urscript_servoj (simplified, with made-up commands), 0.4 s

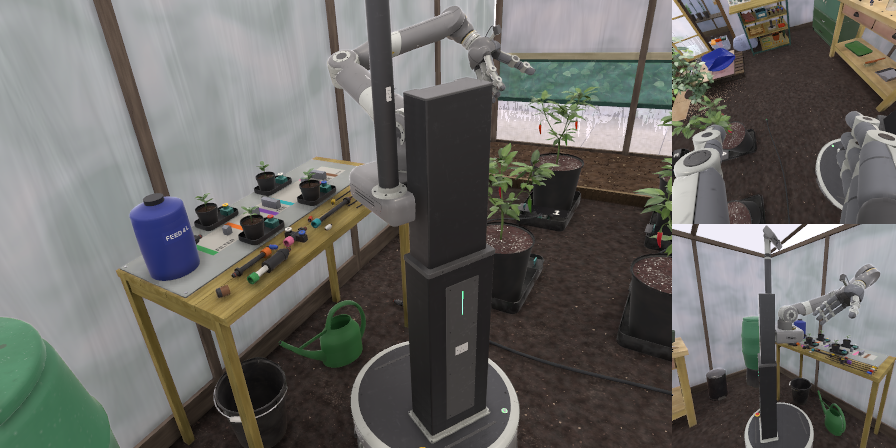R joints -9 74 -109 111 4 83 134, 154 -435 414, -73 -28 -63, -22 96 -17, 152, tips 0 -92 176, 30 90 178, 0 90 178, -30 90 178. Torso joints 859. Base. Camera -1046 708 794, 82 -33 -47, -42 -90 -11
servoj([-0.1526, 1.2961, -1.9037, 1.9325, 0.0620, 1.4462, 2.3445])
rq_move(0)
set_thumb([0.000, -0.092, 0.176])
set_index([0.030, 0.090, 0.178])
set_middle([0.000, 0.090, 0.178])
set_ring([-0.030, 0.090, 0.178])
set_torso([0.859])
set_base([0.000, 0.000, 0.0000])

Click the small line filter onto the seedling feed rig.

servoj([-0.1525, 1.2951, -1.9043, 1.9340, 0.0635, 1.4440, 2.3438])
set_base([0.001, 0.000, 0.2520])
